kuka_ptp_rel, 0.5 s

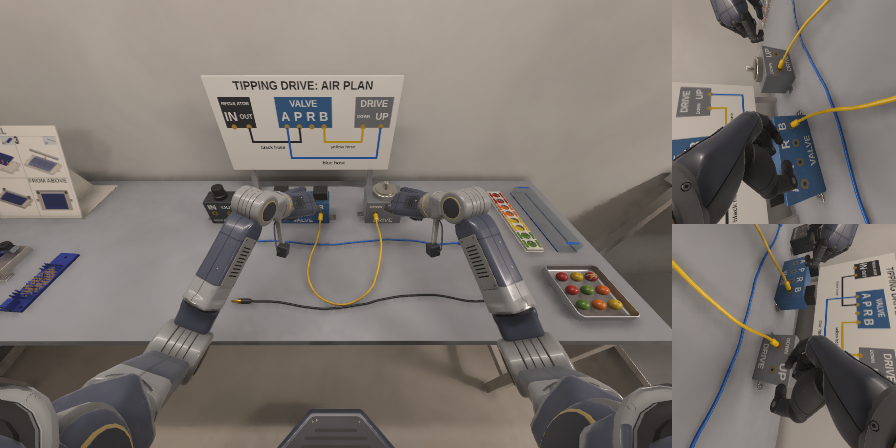R joints 39 44 -48 90 41 -67 -61, 624 -203 103, 57 -28 -77, 41 91 -2, 14, tips 17 26 106, 17 68 108, 6 44 74, -10 40 66, -22 39 59. L joints 21 41 -41 91 26 -69 -50, 623 111 105, 57 29 -77, -43 90 2, 14, tips 17 -26 106, 17 -68 107, 6 -43 74, -10 -40 66, -22 -39 59. Torso joints 575. Base. Head 0 46. Camera 115 0 588, 70 0 -72, 0 -100 0

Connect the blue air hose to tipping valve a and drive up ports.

R: PTP_REL {A1 1.35, A2 -5.02, A3 1.08, A4 3.79, A5 -24.77, A6 -2.49, A7 20.39}
L: PTP_REL {A1 -1.18, A2 -3.45, A3 -0.79, A4 2.85, A5 -24.22, A6 -6.27, A7 22.16}
